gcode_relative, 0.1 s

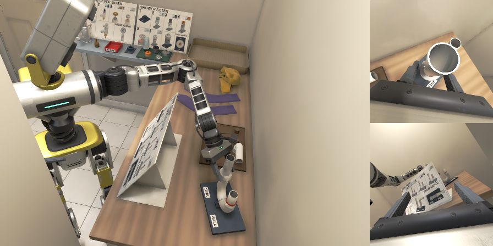R 216 -59 136, 46 85 26, 85 -34 -41, 110. L 487 476 162, 62 13 -78, 21 -98 0, 61. Base. Camera 878 -15 923, -61 43 -67, 50 86 10

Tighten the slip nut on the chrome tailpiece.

T2 G91 G1 X-0.1 Y0.3 Z0.4 A0.0 B0.0 C9.0 S60.6
